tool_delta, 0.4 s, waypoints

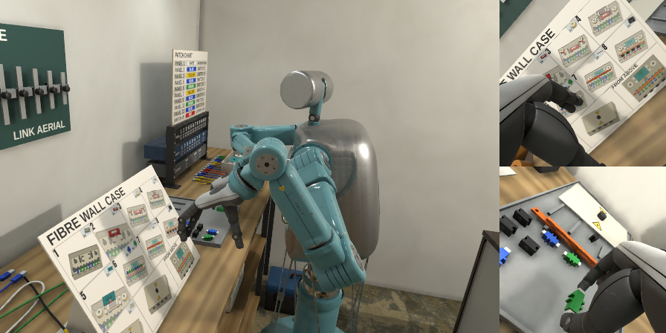R -60 518 1137, 0 100 0, -98 0 17, 21, tips 15 22 124, 15 71 125, 6 44 63. L -48 375 664, 0 100 0, 98 0 -22, 96, tips 15 12 123, 21 -106 124, 4 -106 125. Base. Camera 574, 2 30 95, 100 -8 0

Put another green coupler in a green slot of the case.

R421518461500500500485t501512497i502487497m500500500 L500500500
